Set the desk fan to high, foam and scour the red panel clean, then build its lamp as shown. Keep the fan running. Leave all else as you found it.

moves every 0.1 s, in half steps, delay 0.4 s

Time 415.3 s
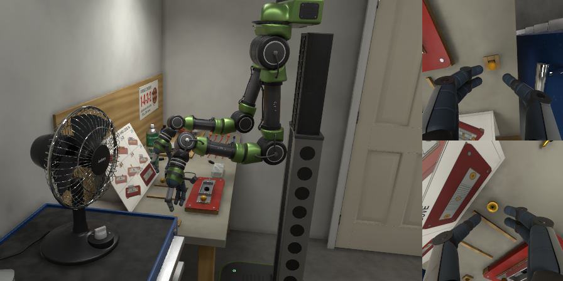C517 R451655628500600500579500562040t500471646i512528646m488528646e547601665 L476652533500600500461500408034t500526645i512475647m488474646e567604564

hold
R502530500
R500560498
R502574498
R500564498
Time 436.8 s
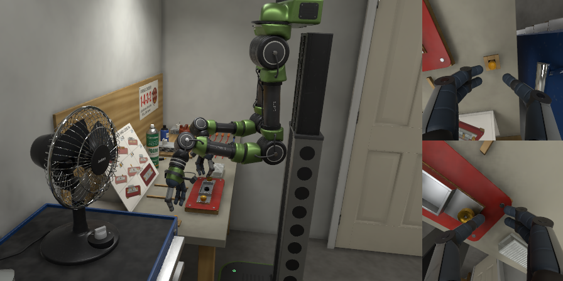C517 R504660629500600500439500579033t500478644i512528646m488528647e573604673 L476652534500600500461500408034t500526645i512475647m488474646e567604564

R483500465t500493501
R470498471
R462498483t500501500
R463498497t500504500
R469500508t500506500
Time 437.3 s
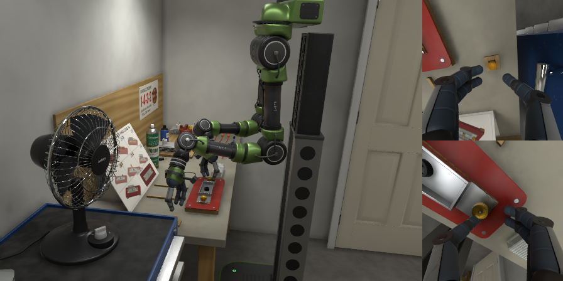C517 R507660624500600500438500579042t500469646i512528646m488528647e575604674 L476652533500600500461500408034t500526645i512475647m488474646e567604564

R483500509t500507499
Rt500507499
Rt500506499
hold
Rt500504499
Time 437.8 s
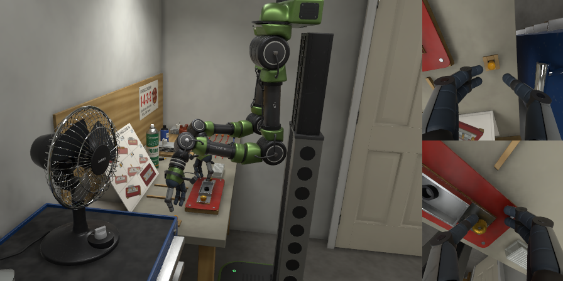C517 R500660621500600500439500579045t500466646i512528646m488528647e568604671 L475652533500600500461500408034t500526645i512475647m488474646e567604564

hold
hold
R503500506
R502498510t500501500
R501498514
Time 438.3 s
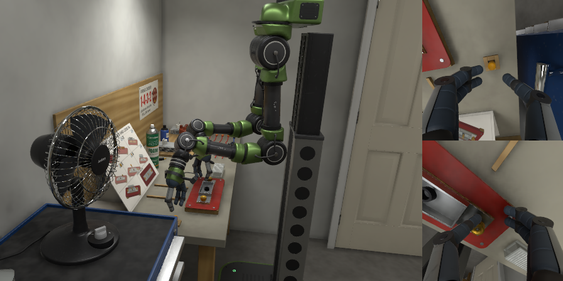C517 R499660622500600500439500579039t500472645i512528646m488528647e568604671 L476652533500600500461500408034t500526645i512475647m488474646e567604564

R499500516t500500499
R503500516t500500499
R505500517
R507500517t500499500
R509500517t500498501
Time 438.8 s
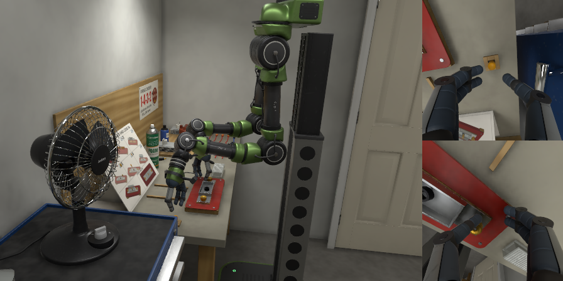C517 R499660623500600500439500579038t500473645i512528646m488528647e568604671 L475652533500600500461500408034t500526645i512475647m488474646e567604564

R513500514
R515500513t500497502
R517500513t500495502
R517502513
R518502511t500493501
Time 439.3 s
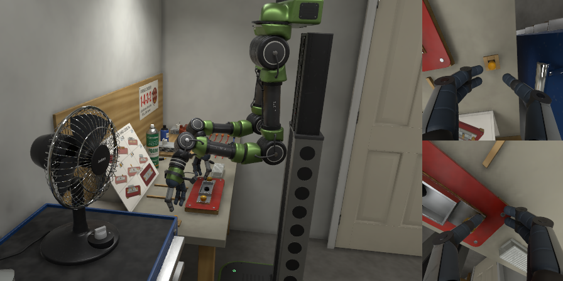C517 R499660626500600500439500579037t500474644i512528646m488528647e569604671 L475652533500600500461500408034t500526645i512475647m488474646e567604564

R520502506t500492501
R519502504t500491501
R521502502t500490501
R520502500t500489502
R520502498t500489502
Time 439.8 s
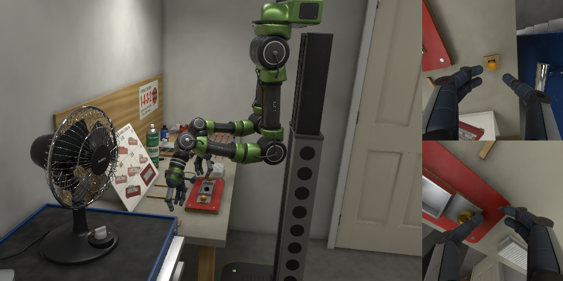C517 R501660629500600500439500579036t500475645i512528646m488528647e571604672 L475652533500600500461500408034t500526645i512475647m488474646e567604564

R518500497t500489502
R517500493t500489501
R516500489t500489501
R514500487
R512500488
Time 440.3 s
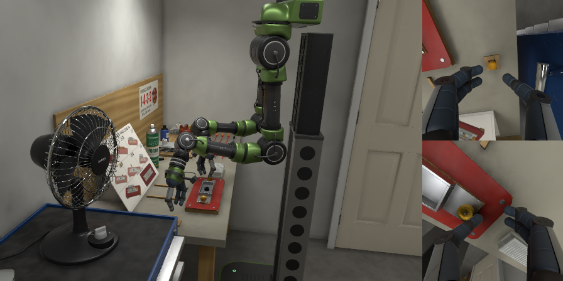C517 R504660630500600500439500579037t500473645i512528646m488528647e574604673 L476652534500600500461500408034t500526645i512475647m488474646e567604564

R510500486t500497500
R508500486t500501500
R506498487t500503500
R504498487t500504500
R502498487t500505499
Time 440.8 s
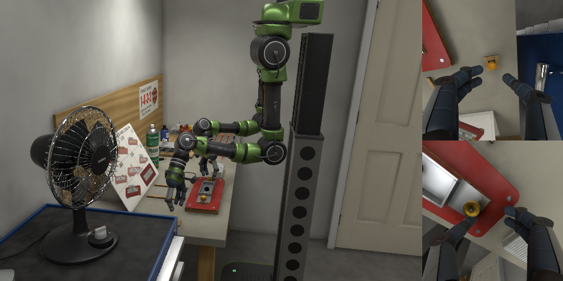C517 R507660628500600500439500579048t500463646i512528646m488528647e576604674 L476652533500600500461500408034t500526645i512475647m488474646e567604564

R499500486t500505499
R497500486t500505499
R493498487
R491498487t500505500
R490498488
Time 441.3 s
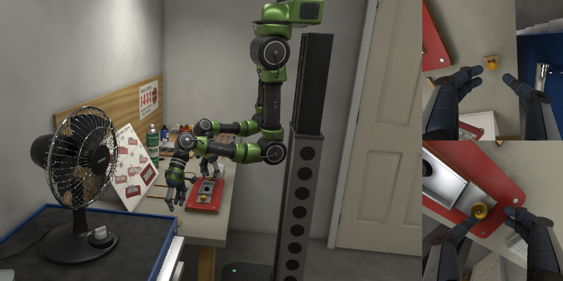C517 R508660625500600500439500579044t500467646i512528646m488528647e576604674 L476652533500600500461500408034t500526645i512475647m488474646e567604564

R488498490t500506499
R484498493
R485500495t500507499
R483500495
R485500499t500508498
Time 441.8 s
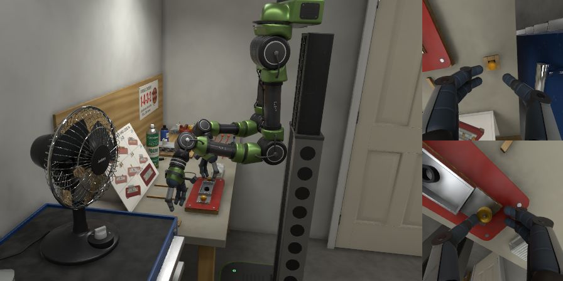C517 R507660623500600500438500579043t500468646i512528646m488528647e574604674 L476652533500600500461500408034t500526645i512475647m488474646e567604564

R484498501t500509498
R485498505
R485498507t500509498
R487500509
R490500510t500509498
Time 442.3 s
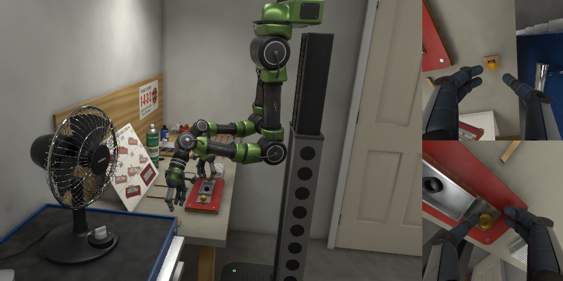C517 R504660620500600500439500579042t500468646i512528646m488528647e571604672 L476652533500600500461500408034t500526645i512475647m488474646e567604564

R490500512
R493500516
R495500517t500503499
R497500517t500500501
R499500515t500498501
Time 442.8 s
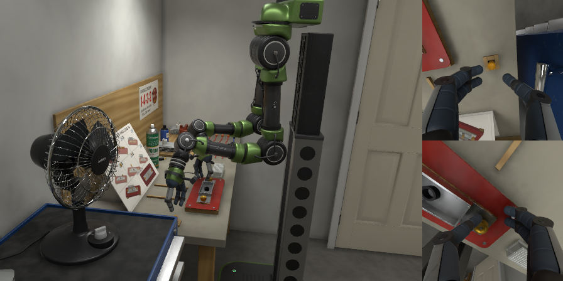C517 R500660621500600500439500579037t500474645i512528646m488528647e568604671 L475652533500600500461500408034t500526645i512475647m488474646e567604564

R503500514t500497501
R505500515t500496501
R507500517t500496501
R509500517t500495501
R511500516
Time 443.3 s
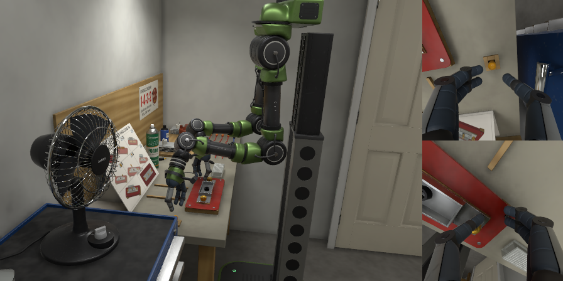C517 R499660624500600500439500579035t500476645i512528646m488528647e568604671 L476652533500600500461500408034t500526645i512475647m488474646e567604564

R515500515t500495501
R517502515t500494501
R519502513t500493501
R520502510
R520502508t500492501
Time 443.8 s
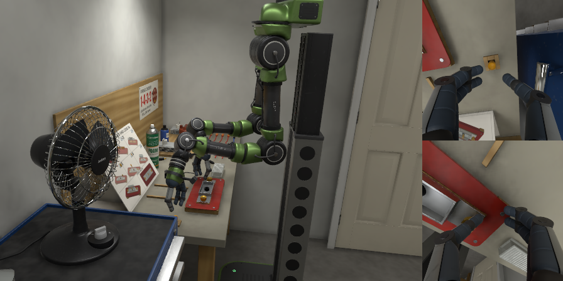C517 R499660627500600500439500579036t500474645i512528646m488528647e569604672 L475652533500600500461500408034t500526645i512475647m488474646e567604564

R522502506t500491501
R523502506t500490501
R523504502t500489501
R520502500t500489501
R520502496t500489502
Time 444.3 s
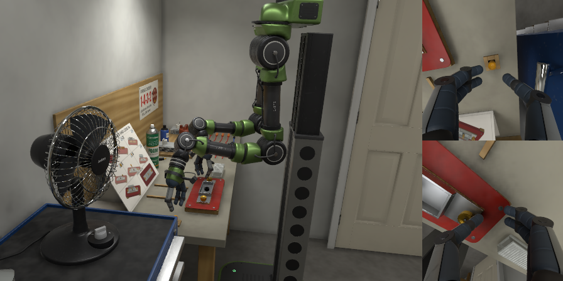C517 R501660629500600500439500579036t500475645i512528646m488528647e572604673 L475652533500600500461500408034t500526645i512475647m488474646e567604564

R519502494t500488502
R517502491t500489502
R514500489
R511500486t500490501
R510500486
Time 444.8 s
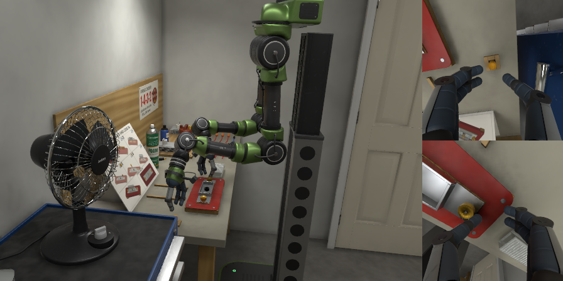C517 R504660630500600500439500579038t500472645i512528646m488528647e575604674 L476652534500600500461500408034t500526645i512475647m488474646e567604564

R508500486t500499500
R506500487t500502500
R504498487t500507499
R502498487t500508499
R500498488t500508499
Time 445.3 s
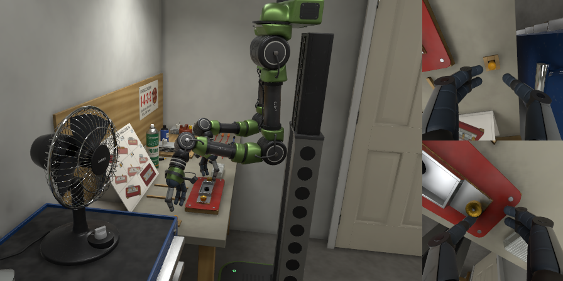C517 R507660627500600500439500579049t500462646i512528646m488528647e576604674 L476652533500600500461500408034t500526645i512475647m488474646e567604564

R498498488t500506499
Rt500506499
hold
Rt500506499
hold
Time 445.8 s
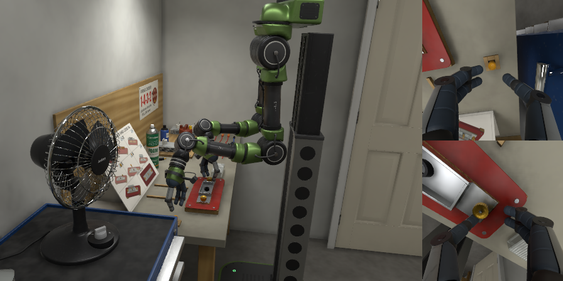C517 R508660625500600500438500579043t500468646i512528646m488528647e575604674 L476652533500600500461500408034t500526645i512475647m488474646e567604564

hold
Rt500506499
hold
R498500498t500503500
R505500495t500507498i500496499m500495499
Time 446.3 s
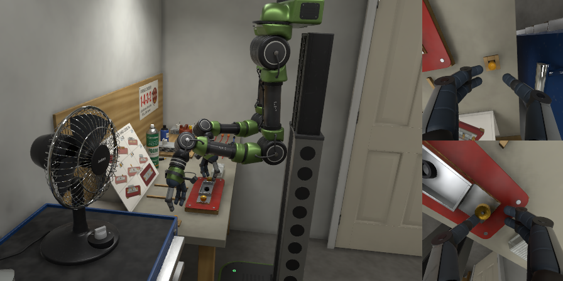C517 R508660624500600500438500579041t500470646i512528646m488528647e575604674 L476652533500600500461500408034t500526645i512475647m488474646e567604564

R510498488500496500500t500514496i500490498m500489497
R506498478500480500500t500521493i500485496m500484496
R499498472500466500500i500487496m500487496
R494498477498470502500t500494502i500506502m500507502
R491496485498484502500t500489504i500509503
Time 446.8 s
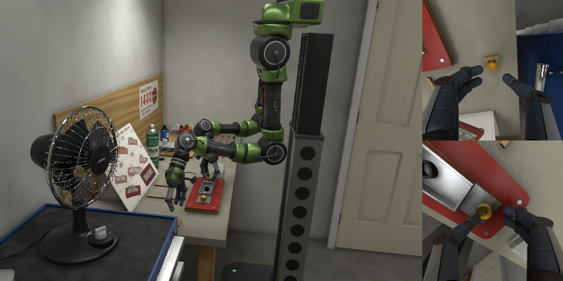C517 R508661623500600500438500579036t500472645i512526646m488526646e575604674 L476652533500600500461500408034t500526645i512475647m488474646e567604564

Rt500488504i500508502
Rt500496501i500503501m500504501
Rt500501500
Ri500499500
hold
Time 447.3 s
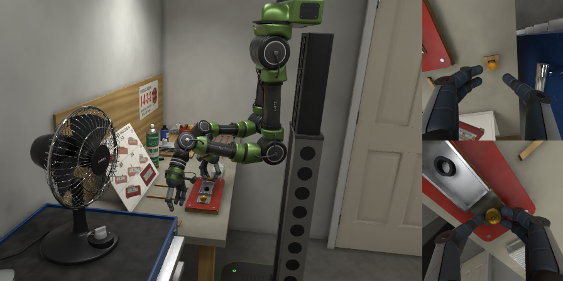C517 R508660619500600500426500567032t500474645i512524646m488523646e571604673 L476652533500600500461500408034t500526645i512475647m488474646e567604564

R502500502
R503500504
hold
hold
hold
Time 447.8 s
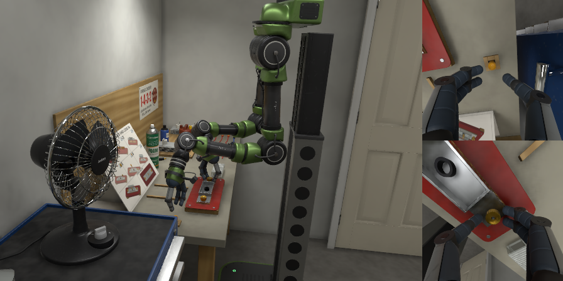C517 R508660619500600500426500567035t500474646i512525647m488525646e571604672 L476652533500600500461500408034t500526645i512475647m488474646e567604564

hold
hold
R502500500
hold
hold
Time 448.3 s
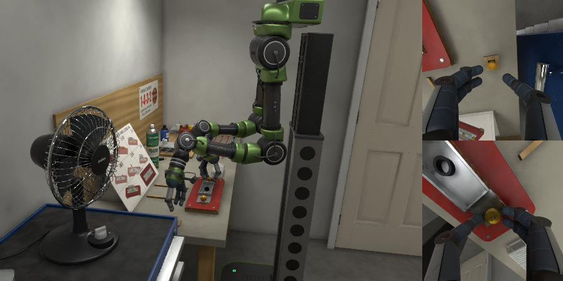C517 R508660619500600500426500567034t500474646i512525647m488525646e571604673 L476652533500600500461500408034t500526645i512475647m488474646e567604564

hold
hold
hold
hold
hold
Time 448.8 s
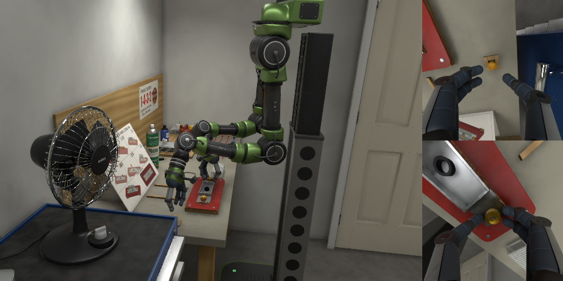C517 R508661619500600500426500567034t500474646i512525647m488525646e571604673 L476652533500600500461500408034t500526645i512475647m488474646e567604564

hold
hold
hold
R502498500t500504500i500496500m500497500
R504496499500502498500t500506500i500495500m500496500
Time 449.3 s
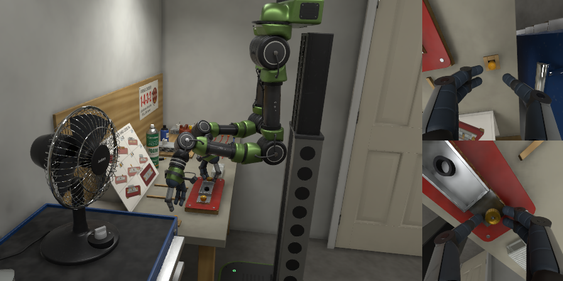C517 R508661619500600500426500567034t500474646i512525647m488525646e571604673 L476652533500600500461500408034t500526645i512475647m488474646e567604564

Rt500506500i500495500m500496500
Rt500506500i500495500m500496500
Rt500506500i500495500m500496501
R502500500500502500500t500506500i500495500m500496501
R502500500500518502500t500500499i500499500m500495500
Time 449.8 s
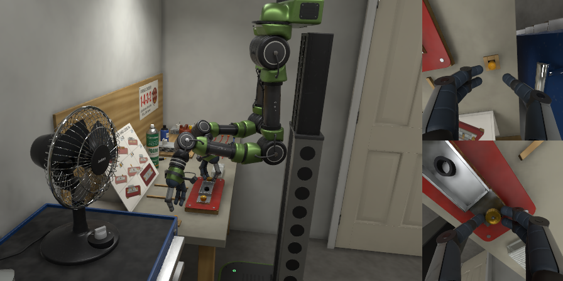C517 R508660619500600500426500568027t500478646i512522647m488522646e571604672 L476652533500600500461500408034t500526645i512475647m488474646e567604564

R500500500500536502500t500500499m500494499
R500500502500550500500t500504499i500497499m500498499
R502500502500554500500t500519493i500487495m500488495
R502498500500556500500t500529486i500479491m500480491
R502498500500556502500t500531483i500476490m500478490
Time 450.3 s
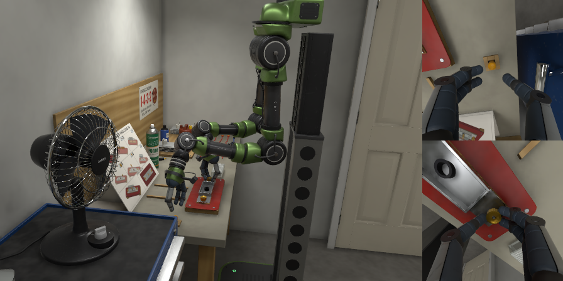C517 R508660619500600500431500572019t500481646i512519647m488517647e571604673 L476652533500600500461500408034t500526645i512475647m488474646e567604564

R500498502500558500500t500533481i500473488m500477489
R500498502498558502500t500535478i500471485m500474487
R500498502498558500500t500536476i500469484m500473486
R500498502500556502500
R499498504500558500500t500536477m500474487
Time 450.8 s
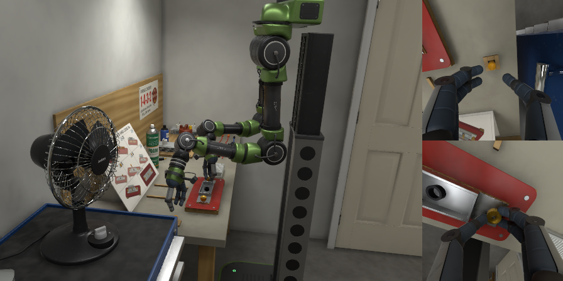C517 R508660619501600500465500594014t500484645i512517646m488514646e577604676 L476652533500600500461500408034t500526645i512475647m488474646e567604564

R499496504500556502500
R501496504500546502500
R502500502500494500500
hold
hold
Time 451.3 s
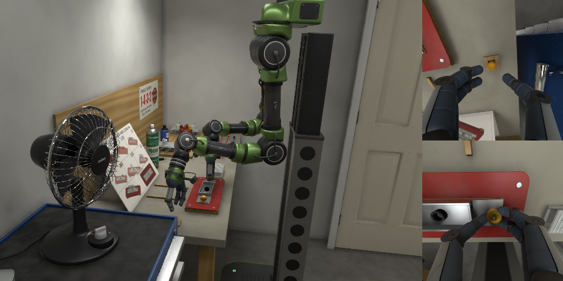C517 R508661618501600500508500600014t500485645i512517646m488514646e583603680 L476652533500600500461500408034t500526645i512475647m488474646e567604564

hold
hold
hold
hold
hold
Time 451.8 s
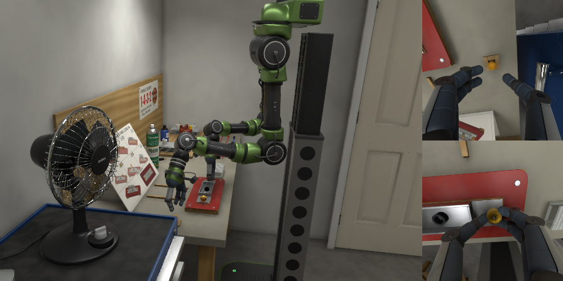C517 R508661618501600500510500599013t500485645i512517646m488513646e584603680 L475652533500600500461500408034t500526645i512475647m488474646e567604564

hold
hold
hold
hold
hold
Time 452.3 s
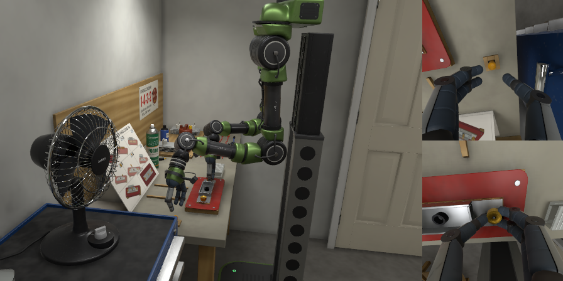C517 R508661618501600500510500599013t500485645i512517646m488513646e584603680 L476652533500600500461500408034t500526645i512475647m488474646e567604564

hold
hold
hold
hold
hold
